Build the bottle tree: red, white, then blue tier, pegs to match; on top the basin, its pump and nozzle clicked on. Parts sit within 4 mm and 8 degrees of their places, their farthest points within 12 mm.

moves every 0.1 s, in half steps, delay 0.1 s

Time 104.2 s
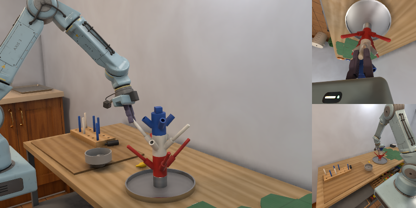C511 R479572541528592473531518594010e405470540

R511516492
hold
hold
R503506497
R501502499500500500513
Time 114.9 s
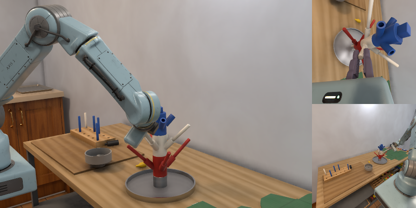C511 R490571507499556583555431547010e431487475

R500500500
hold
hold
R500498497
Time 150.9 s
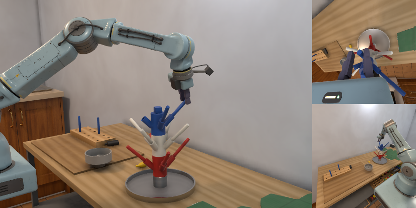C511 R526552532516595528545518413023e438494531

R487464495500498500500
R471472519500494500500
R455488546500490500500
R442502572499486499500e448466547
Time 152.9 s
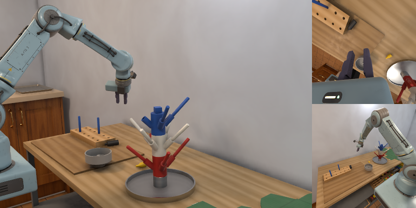C511 R461569616496593536599509487023e401481562

R436536592504468496500
R434538591506470494500
R434538593506470494500
R434540593506472494500
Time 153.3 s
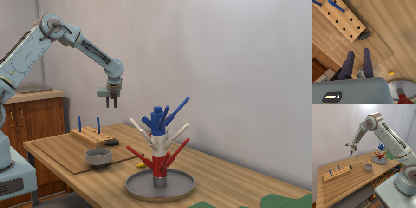C511 R447577636490592537599505512023e398487571

R436542592507474496500
R437544591506476497500
R439548589504478496500
R446550580504484496500
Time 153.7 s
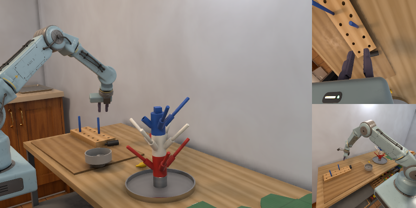C511 R433586657486591538595502531023e395497582

R458548566504488499500
R475544543
R487544527501498499500
R490538515
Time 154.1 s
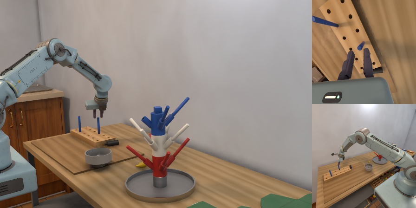C511 R425597669484591539592500538023e393509590

R490530510
R494516506
hold
hold
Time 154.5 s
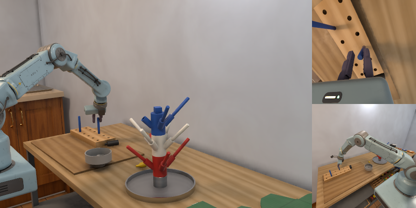C511 R423602671484591539592499539023e393514593

hold
R500500500500500500477
hold
hold
hold
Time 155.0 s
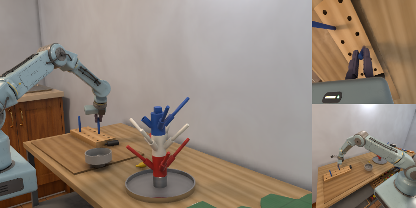C511 R423602671484591539592499539011e393514593

hold
hold
R500492500
R500478500
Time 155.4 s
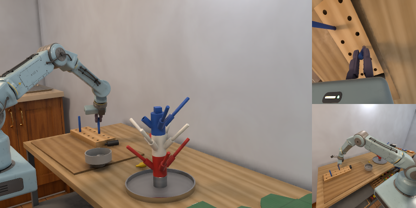C511 R423602671484591539592499539010e393514593

R500458500
R501444499
R509432489
R522418471
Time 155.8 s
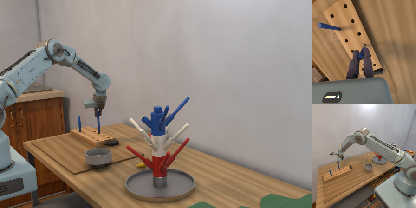C511 R423592671484591539592499539010e391509591

R535416447
R545420432
R553430422
R555438416
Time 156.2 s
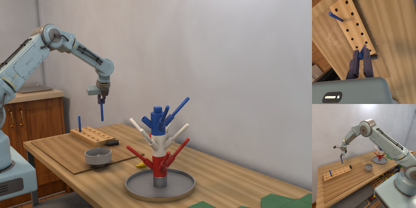C511 R432574659485591540592499538010e393496582

R560442409496500498500
R561446408489498497500
R561452408483496497500
R564456402477496494500
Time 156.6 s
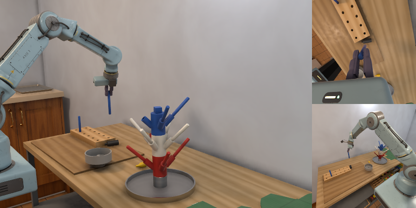C511 R445561639486593534592500539010e397485570

R563460401473496492500
R563462401470496492500
R563464404468496492500
R564466399465494492500
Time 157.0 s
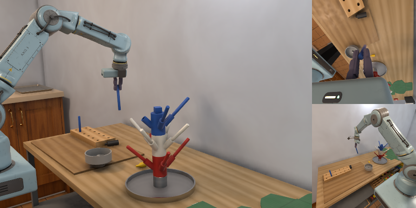C511 R458552617490598515591503542010e400480563

R566468398465494492500
R566472398465496492500
R563474398466494494500
R564476397468494492500
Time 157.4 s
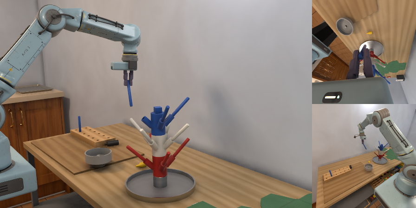C511 R472545594495599489589509544010e404481560

R564480394470496492500
R562486397473496495500
R557496404477496497500
R544510422484498498500
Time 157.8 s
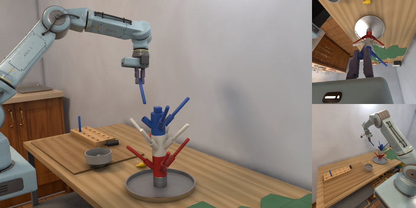C511 R486541571500595469588515545010e410482557

R528520443490498498500
R515522464
R506516483
R502508493
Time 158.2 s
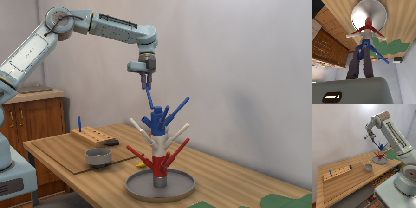C511 R491545560501593463588517545010e414483555

R501502499
hold
hold
R503508492
R506516483
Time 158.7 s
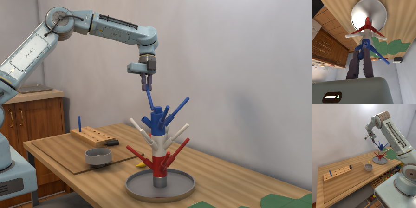C511 R492546559501593463588517545010e414483555

R507516482500500503500
R503512486
R503510489
R505510485501500499500
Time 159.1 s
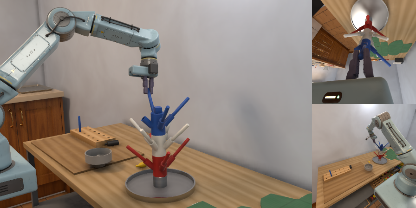C511 R493549556500593463588518545010e416484554

R509516475503500500500
R512520466
R511524468503500503500
R509526475
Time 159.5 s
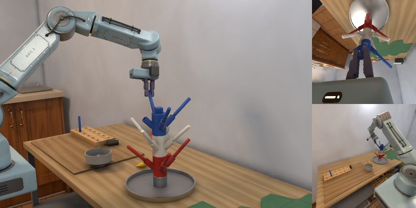C511 R494551552501593464587517545010e417484552

R506520483
hold
hold
R500512506496500498500
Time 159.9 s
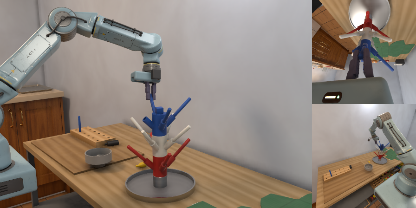C511 R495553549500594465587517546010e418484551

R497516517492502497500
R498514516492500497500
R498508507499500499513
hold
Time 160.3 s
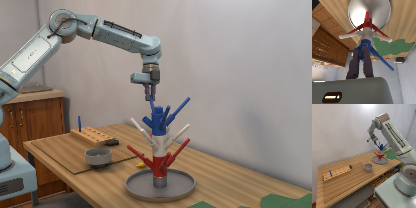C511 R495554552501592460588518544010e418486554

hold
hold
hold
hold
